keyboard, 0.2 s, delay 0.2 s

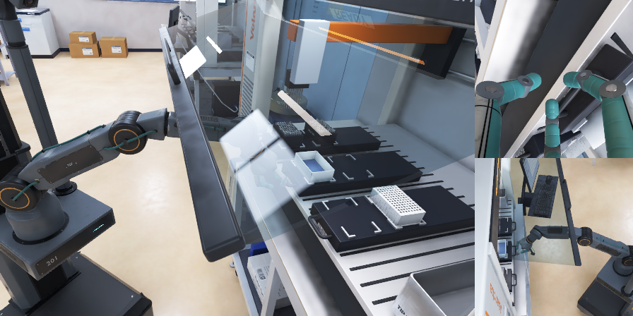R 172 590 795, 55 82 15, 79 -57 21, 33, tips 0 -26 147, 22 9 146, -22 10 146. Camera 562, 3 53 85, 100 -6 0

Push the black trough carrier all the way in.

> a14 r6 s6 z10 index 0 1 0 middle 0 1 0
